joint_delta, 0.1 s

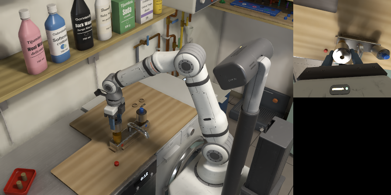R joints -17 17 110 0 54 1, 510 137 163, 0 0 -100, 27 -96 0, 53. Torso joints 480. Base. Camera -306 886 1147, 51 -61 -61, -77 -64 0

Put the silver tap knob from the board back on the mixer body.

R500512512500476502490 B500500500
